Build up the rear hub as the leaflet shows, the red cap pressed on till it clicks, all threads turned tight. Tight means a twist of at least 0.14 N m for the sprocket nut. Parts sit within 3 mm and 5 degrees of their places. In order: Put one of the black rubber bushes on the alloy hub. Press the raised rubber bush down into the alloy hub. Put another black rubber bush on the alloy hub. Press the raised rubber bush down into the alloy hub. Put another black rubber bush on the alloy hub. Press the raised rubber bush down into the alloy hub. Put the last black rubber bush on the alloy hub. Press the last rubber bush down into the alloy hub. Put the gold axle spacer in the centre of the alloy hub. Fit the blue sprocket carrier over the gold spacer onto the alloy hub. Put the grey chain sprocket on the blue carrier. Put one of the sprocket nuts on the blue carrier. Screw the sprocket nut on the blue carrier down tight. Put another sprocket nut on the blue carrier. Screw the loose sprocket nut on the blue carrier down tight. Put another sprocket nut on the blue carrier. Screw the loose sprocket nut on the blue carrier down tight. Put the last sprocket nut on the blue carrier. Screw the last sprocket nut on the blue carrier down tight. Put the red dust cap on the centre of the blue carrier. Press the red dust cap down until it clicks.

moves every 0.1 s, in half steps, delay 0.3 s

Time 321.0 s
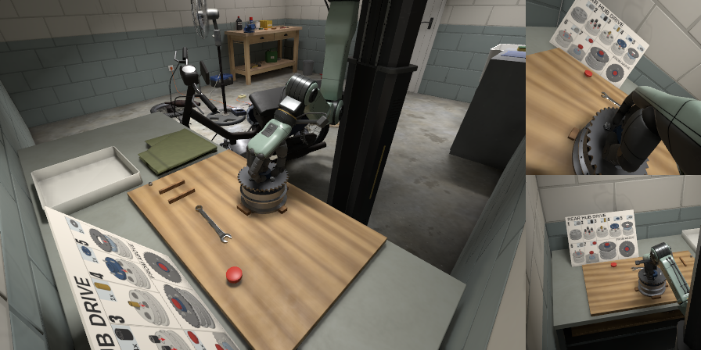C534 R501609398496600497421495439010t523535630i524576630m508553589r487549580e561593488

R501500467t504503499
R503500469
R527502499t505505498
R547504530t504507496
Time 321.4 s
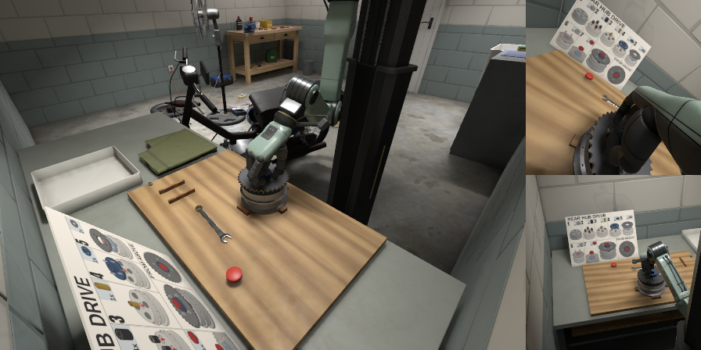C534 R503609395496600497421495439011t519534630i524576630m508553589r487549580e560593486

R530502535t501503498
R496498524t499499500
R479500516t499498501i500497499
R477500514t499498501i500496499
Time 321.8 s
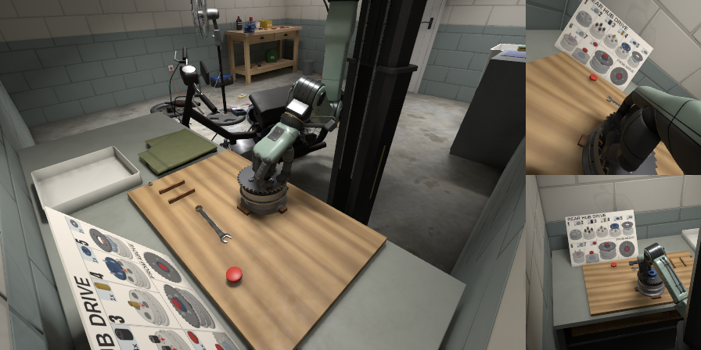C534 R509609396496600497421495439008t524538627i523578631m508553589r487549580e563593491

R486500517
R491500517
R480500497
R468500476i500501500
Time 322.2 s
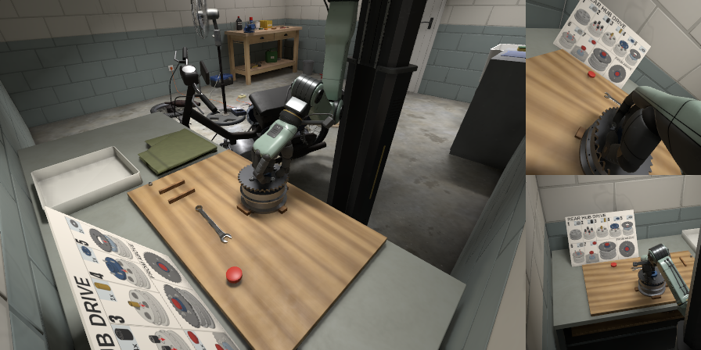C534 R505609400496600497421495439008t523537628i524576630m508553589r487549580e564593492

R480500472
R503500480
R511498480
R510498476t501502499
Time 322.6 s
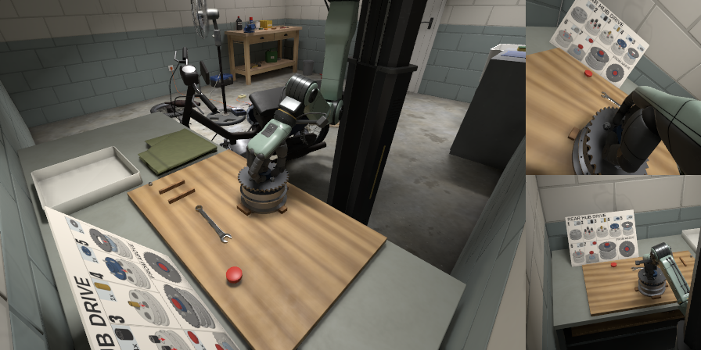C534 R501609398496600497421495439010t523535629i524576630m508553589r487549580e561593488

R503500469
R504500470t503503499
R527500499
R547502527t506506498
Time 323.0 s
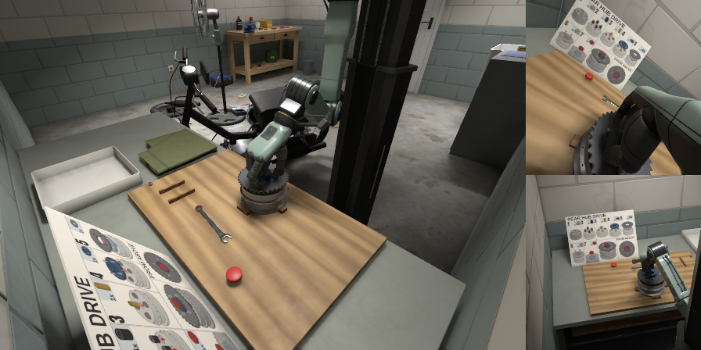C534 R503609395496600497421495439011t519535629i524576630m508553589r487549580e560593486

R530502533t502503499
R497500523t500499500i500499500
R479500516
R476500516i500496499
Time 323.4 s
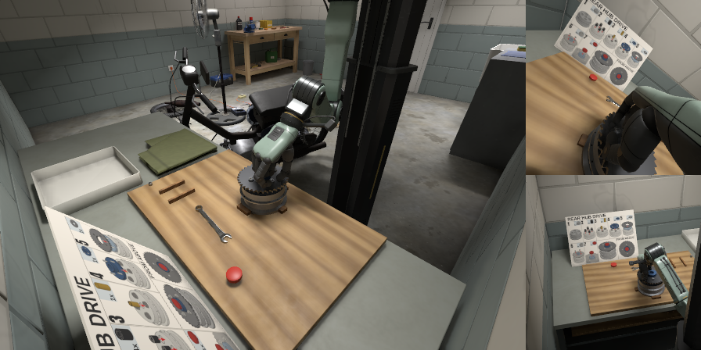C534 R508609395496600497421495439008t523537629i524577631m508553589r487549580e563593490

R486500517
R494500517i500499500
R494500497
R492500475i500501500
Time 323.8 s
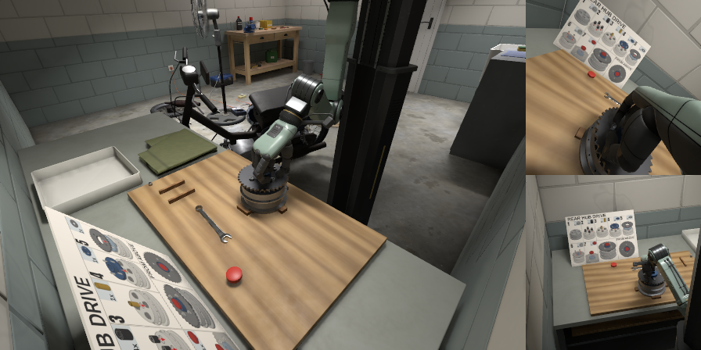C534 R506609399496600497421495439009t523537629i524577631m508553589r487549580e563593492

R493500476
hold
hold
hold
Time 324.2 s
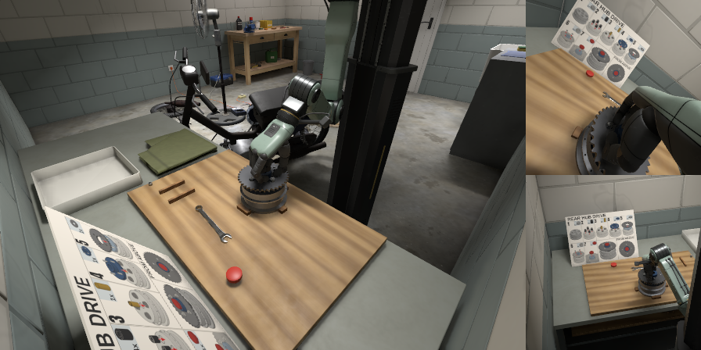C534 R504609398496600497421495439009t523537629i524576631m508553589r487549580e562593490

hold
R493500499
R492502497
R501500490
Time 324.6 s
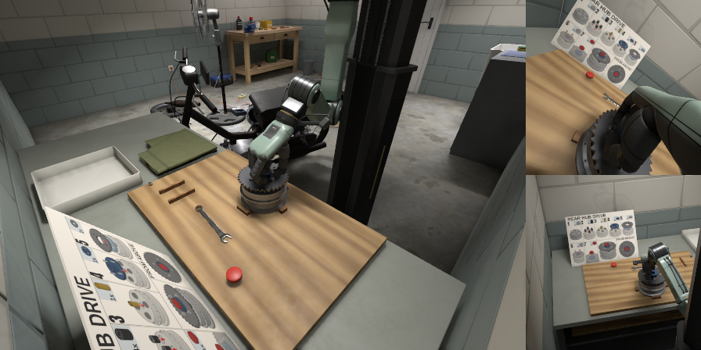C534 R504609398496600497421495439009t523536629i524576631m508553589r487549580e562593490

R510500479
R507500467t500501500
R503500466
R527502499t501502499
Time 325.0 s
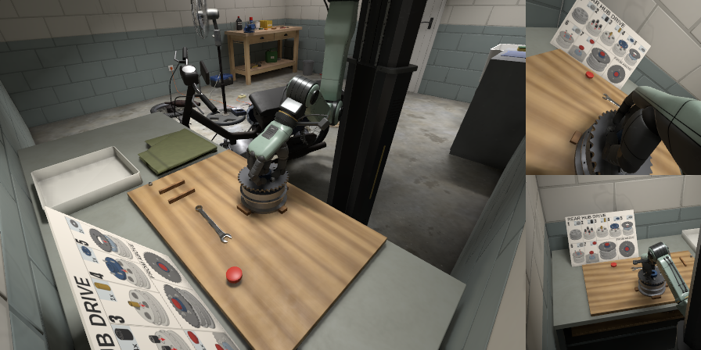C534 R504609397496600497421495439010t522535629i524576631m508553589r487549580e561593488

R549500535
R530498541
R496498524
R476502513
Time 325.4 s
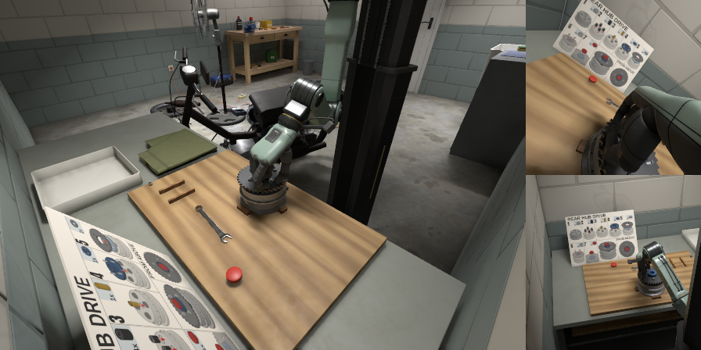C534 R508610394496600497421495439009t522537629i524576631m508553589r487549580e563593490

R472504514
R476502524i498502501
R477502531i498504503
R463506517i497505503
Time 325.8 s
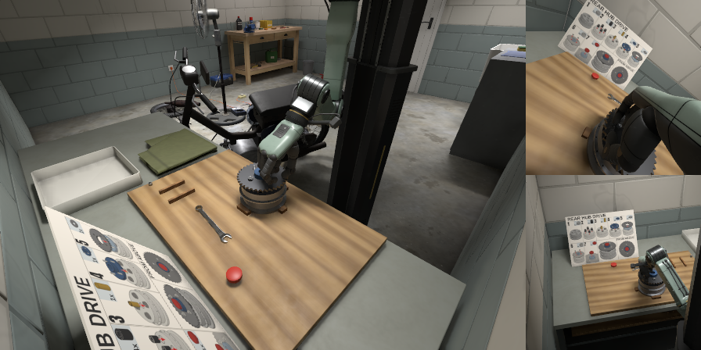C534 R509609397496600497422495438007t523537628i525573629m508553589r487549580e564593492

R452512497i497506504
R463514491t499499501i496508506
R486512497i496511507
R504502487i499502501
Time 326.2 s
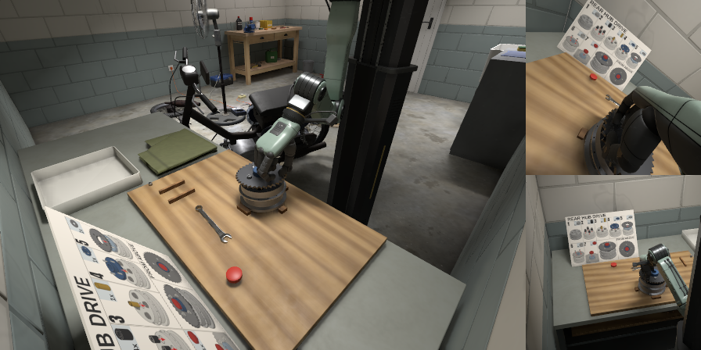C534 R506608398495600496422494437005t523537628i525570626m508553589r487549580e562593489

R511500477i499500500
R507500467i500498499
R503502472t501501499
R524500504t502503499
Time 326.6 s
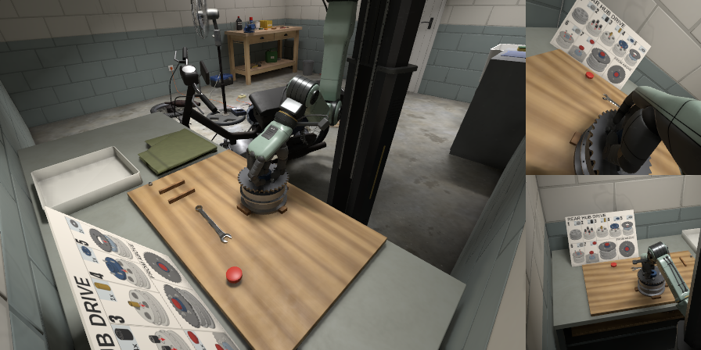C534 R504609396496600497421495439011t521536629i523579632m508553589r487549580e561593487

R548500540i500499499
R531498540
R494498523i500499499
R475504514t499500500
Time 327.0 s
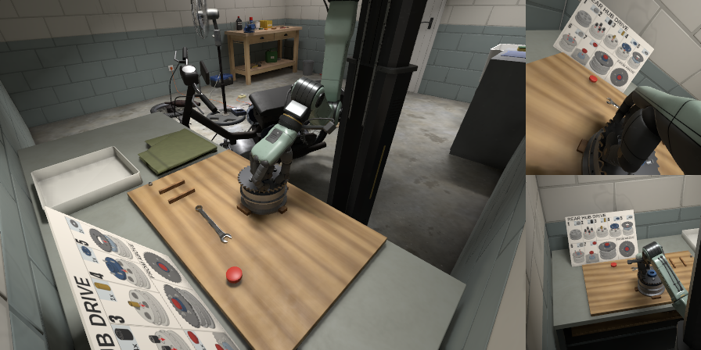C534 R508610394496600497421495439010t522536629i523577631m508553589r487549580e563593490

R472504514i500499500
R477502525
R480500531
R466504517i498503503
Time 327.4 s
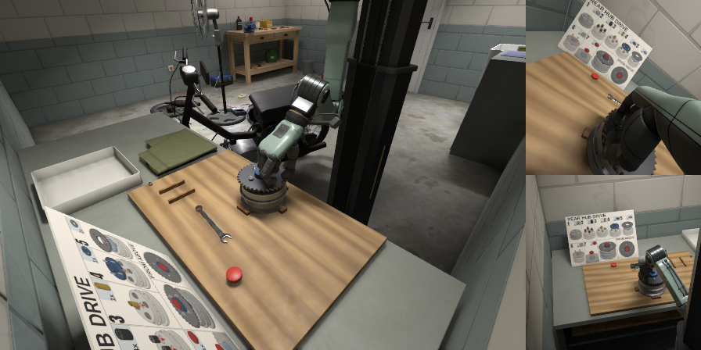C534 R509609397496600497422495438007t522537629i524575629m508553589r487549580e563593492

R452510497i497503503
R463512491i497506505
R486512497t500499501i496509505
R504502487i499503501
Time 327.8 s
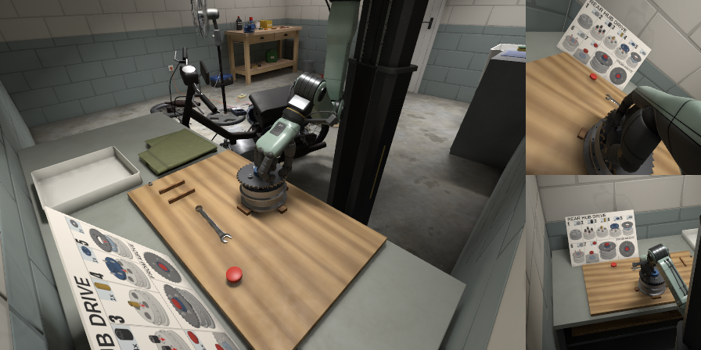C534 R507608398495600496422494437005t522537628i525571627m508553589r487549580e562593489

R511498477i500501500
R507500467t501500500i500499499
R504502470
R524500501t502502499i500499499
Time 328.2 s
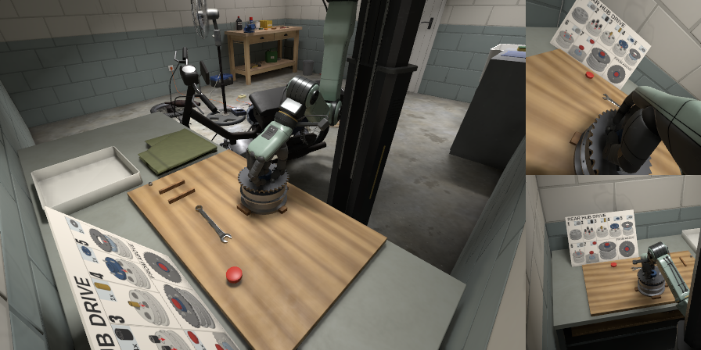C534 R504609396496600497421495439010t521536629i523578632m508553589r487549580e561593487

R545500537t501502499
R530498541t500501500
R496498524
R475504514i500499500
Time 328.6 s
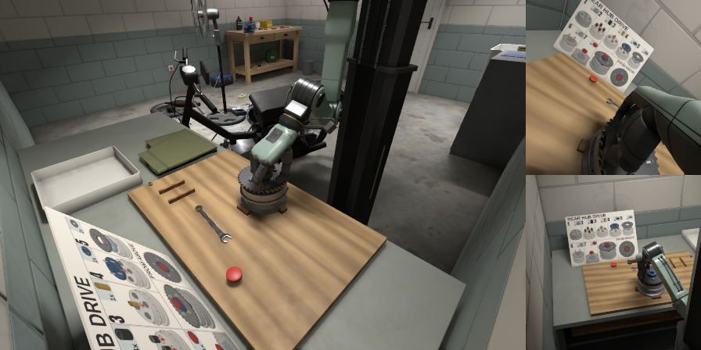C534 R508610394496600497421495439010t522536629i523577631m508553589r487549580e563593490

R472504514
R479502524
R480502531i498503503
R479504516
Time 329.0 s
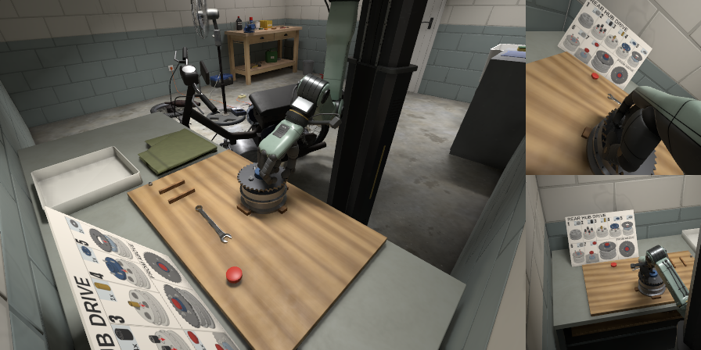C534 R509609398496600497422495438008t522537629i525574629m508553589r487549580e564593492

R476510496i497504504
R477510494i497506505
Ri497508505
R486504511i497509505
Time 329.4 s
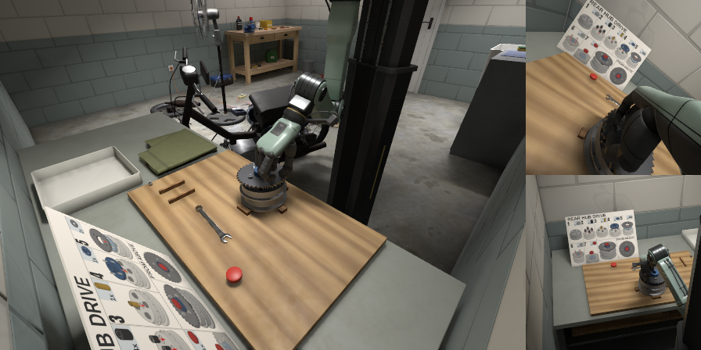C534 R508608398495600497422494438006t522537629i525572628m508553589r487549580e563593491

R489504511i497509504
Ri499501500
R497502497
R484502493i500498499
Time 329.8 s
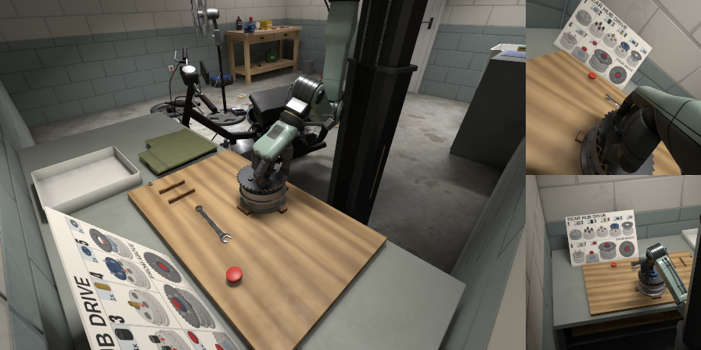C534 R505609398496600497421495439009t522537629i523578632m508553589r487549580e562593490

R476500490i500498499
R489500486
R506500477i500499499
R504500465i500499499
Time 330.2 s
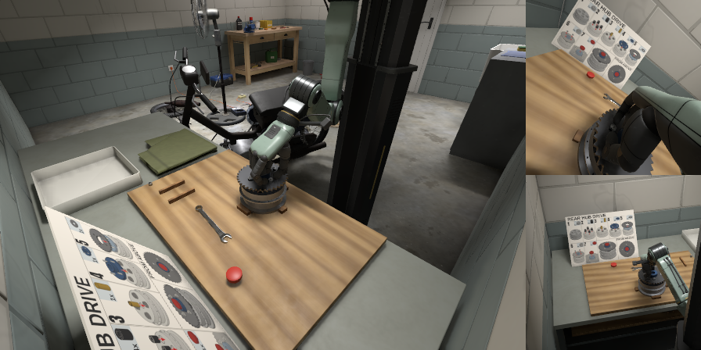C534 R503610397496600497421495439010t522537629i523578632m508553589r487549580e561593488

R506502469t502504499
R531502506t502505498i500499500
R547502538i500499500
R524498538t500498500
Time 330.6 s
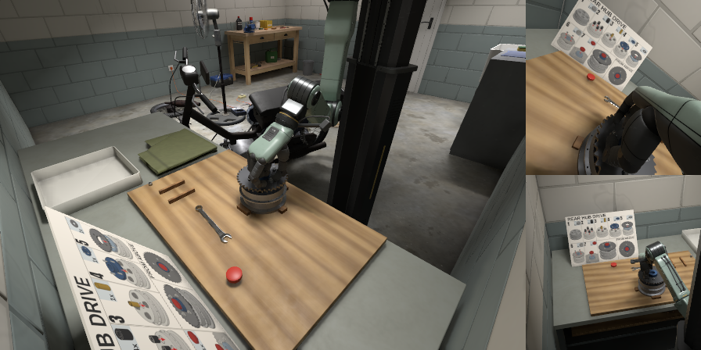C534 R504609392496600497421495439013t522533630i523577631m508553589r487549580e560593485

R493498521t500501499i501496498m500500499r500500499
R476502513t500499501i499500500m500500501
R473504516i499501501
R479502527i498505503m500500501
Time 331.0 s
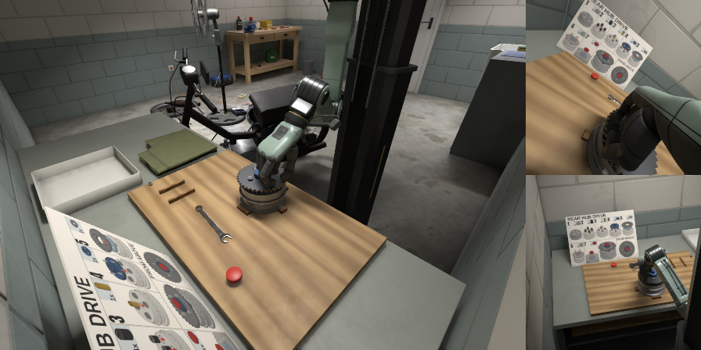C534 R510609397496600496421494439008t523537628i524576630m508553589r487549580e563593491

R476502530i498507504r500500501
R459506513t499499500i497508505
R449512494i497509505
R465514493i496512506
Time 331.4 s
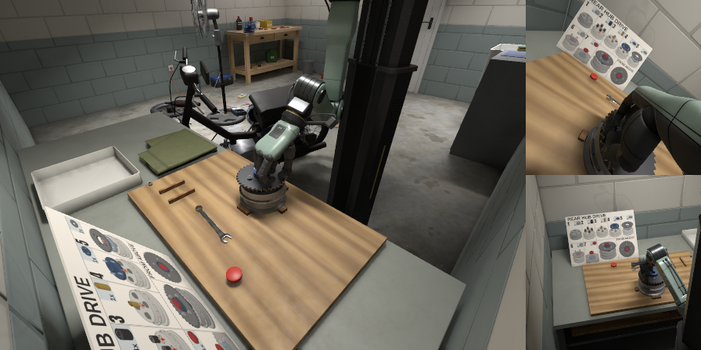C534 R508608398495600496422494438005t523538629i525571627m508553590r487549579e563593492

R490512493
R510500482i500499500
R511500472i500498499
R504500465i500497499
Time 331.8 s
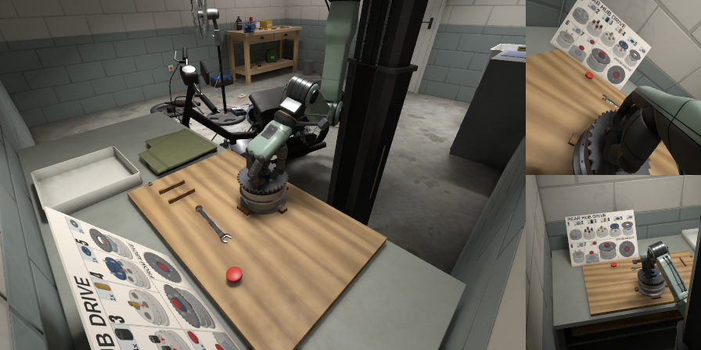C534 R501610397496600498421495439011t522536629i523579632m508553590r487549580e561593488

R504500476t502503499i500498499
R530502510t503505498
R544502535t503507497
R521498533t501502499
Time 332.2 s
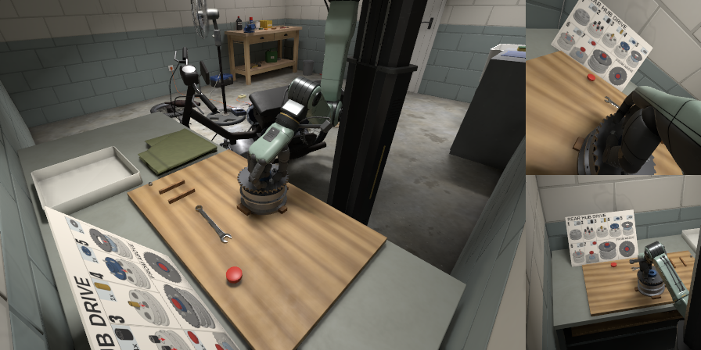C534 R504609392496600497421495439015t520532631i523578631m508552590r487549580e560593485

R490498518
R475500514t500499501
R475500517i500498499
R482500524
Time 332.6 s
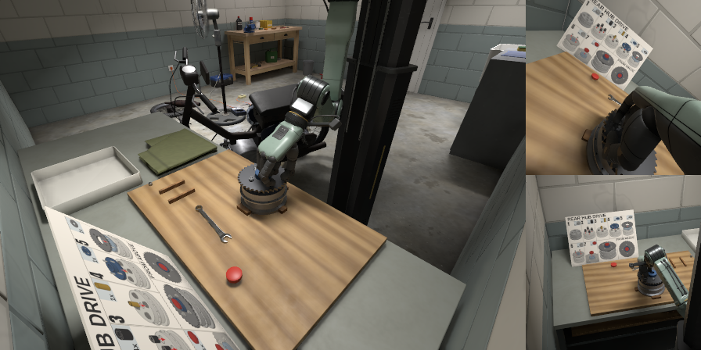C534 R510609397496600497421495439008t523538628i523578631m508553590r487549580e563593491

R491498520
R493500493
R492500472
R493500476
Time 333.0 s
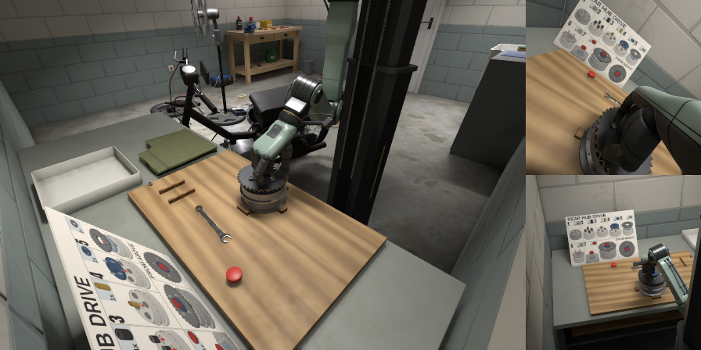C534 R505610401496600497421495439009t523537629i523577631m508552590r487549580e564593493

Ri500501500
hold
hold
R504500499500486500500
